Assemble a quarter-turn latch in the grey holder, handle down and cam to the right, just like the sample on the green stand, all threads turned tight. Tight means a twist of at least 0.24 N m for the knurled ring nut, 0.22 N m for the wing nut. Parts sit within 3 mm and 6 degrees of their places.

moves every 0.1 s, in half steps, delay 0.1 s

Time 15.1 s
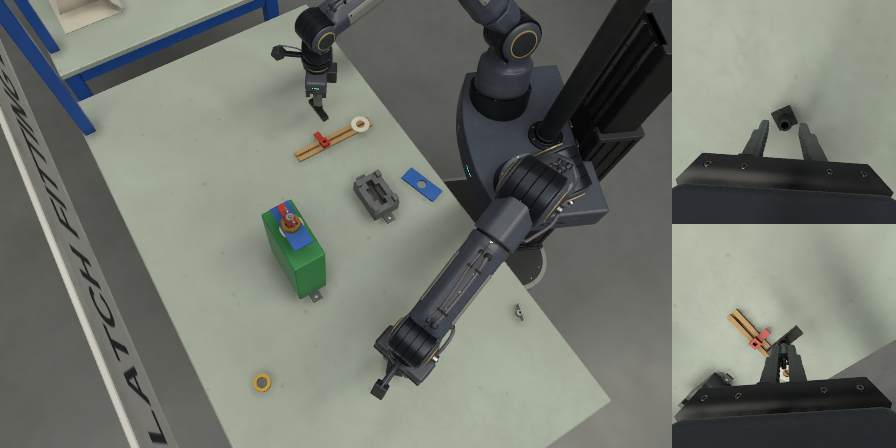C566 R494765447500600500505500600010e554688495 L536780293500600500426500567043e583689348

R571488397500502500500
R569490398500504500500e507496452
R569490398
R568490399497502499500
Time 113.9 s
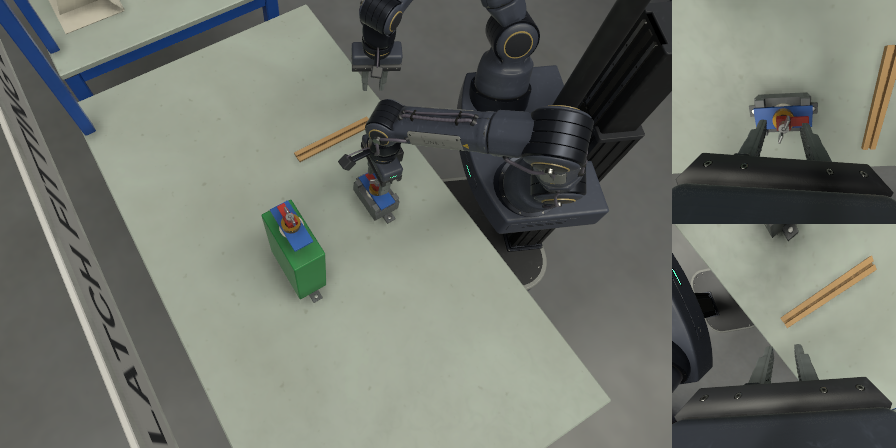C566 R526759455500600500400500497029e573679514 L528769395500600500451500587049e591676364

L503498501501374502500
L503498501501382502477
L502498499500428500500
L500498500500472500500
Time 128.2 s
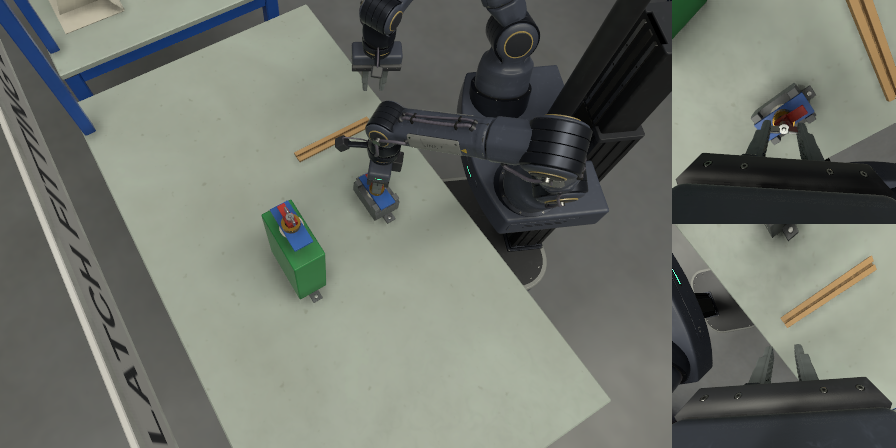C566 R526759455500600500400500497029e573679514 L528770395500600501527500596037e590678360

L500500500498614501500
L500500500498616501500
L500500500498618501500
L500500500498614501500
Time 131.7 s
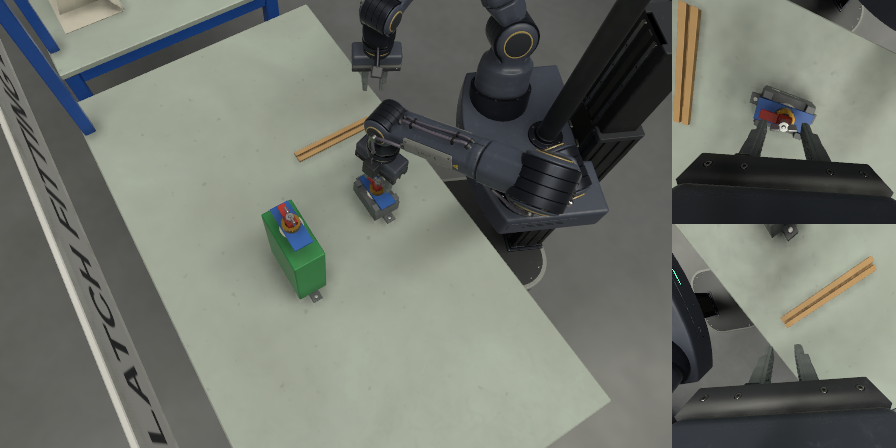C566 R526759455500600500400500497029e573679514 L528768395501600500573499432048e587685350

L524428477501444502500
L533428463501418502500
L538436456500404500500
L540446455499400498500
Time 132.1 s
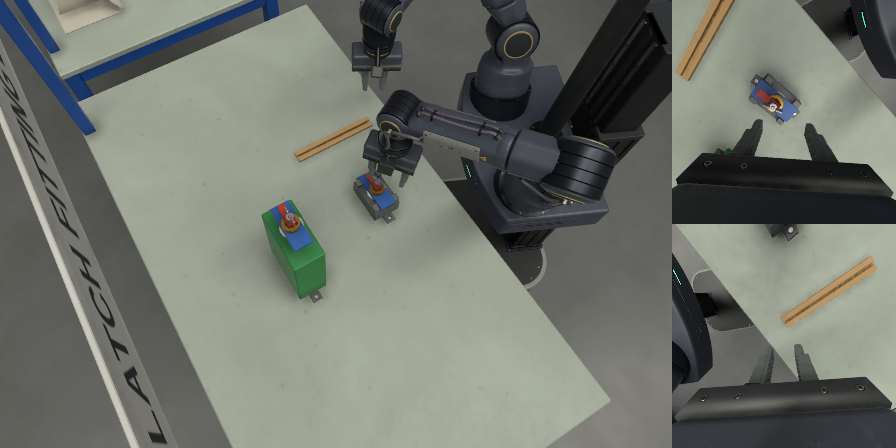C566 R526759455500600500400500497029e573679514 L533754389500600500596501471060e598679352

L537456459500408500500
L532466466500424500500
L525474474500442500500
L517482485499462498500
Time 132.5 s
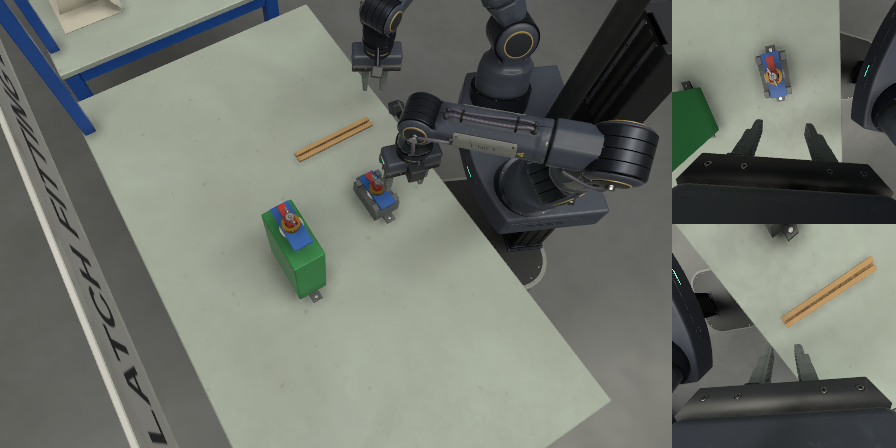C566 R526759455500600500400500497029e573679514 L540746381499600500595501531060e612673355

L511488490499476498500
hold
hold
hold
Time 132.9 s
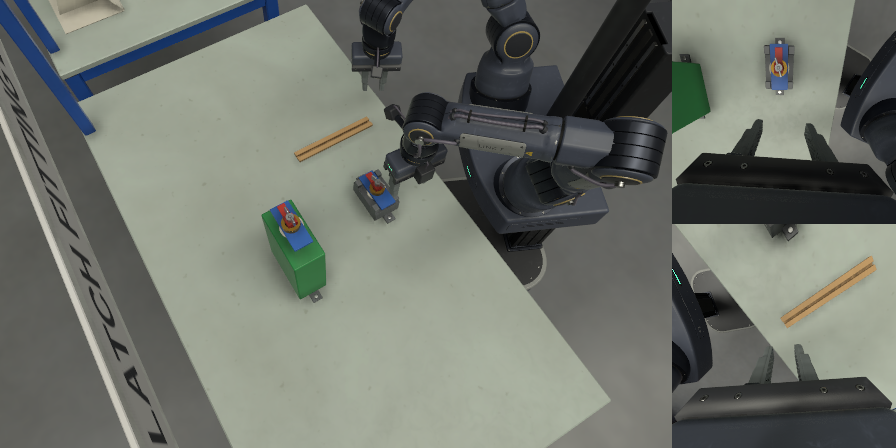C566 R526759455500600500400500497029e573679514 L541744379500600500589500545060e615672356

hold
hold
hold
hold
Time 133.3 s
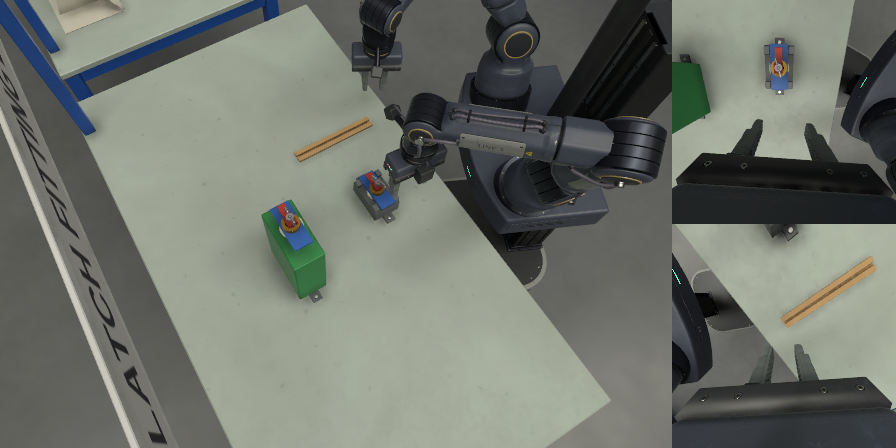C566 R526759455500600500400500497029e573679514 L541744379500600500589500545060e615672356

hold
hold
hold
hold
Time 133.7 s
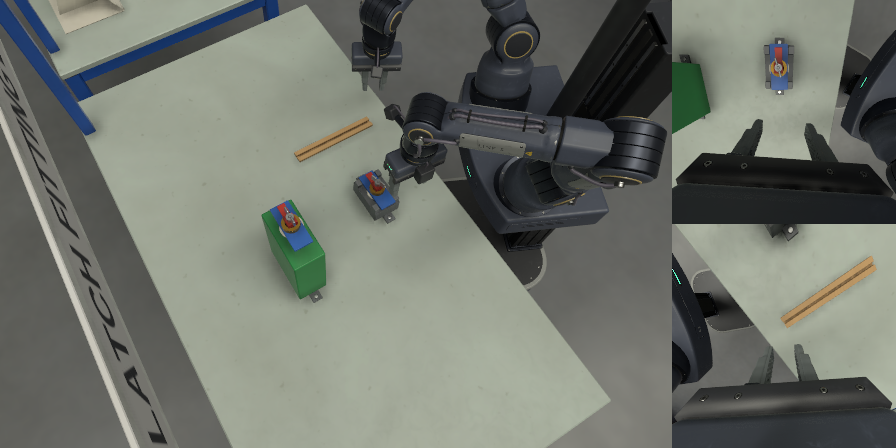C566 R526759455500600500400500497029e573679514 L541744379500600500589500545060e615672356

done
